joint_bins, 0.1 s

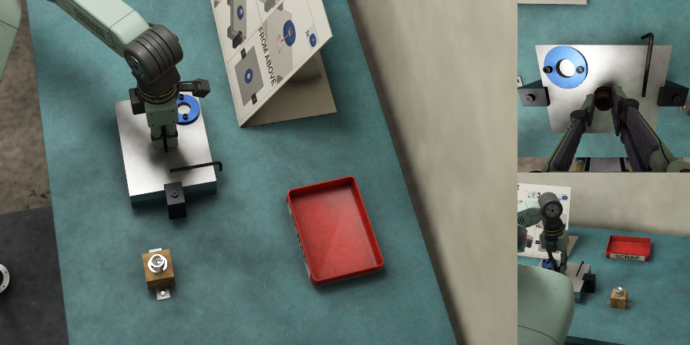R joints -67 110 66 118 61 101 -58, 598 13 90, 0 0 -100, 0 -100 0, 24. Torso joints 519. Base. Camera 552 -738 1443, 13 42 -90, 98 -21 4

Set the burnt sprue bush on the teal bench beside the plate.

129 132 124 123 124 132 129 31 128 128 128 128
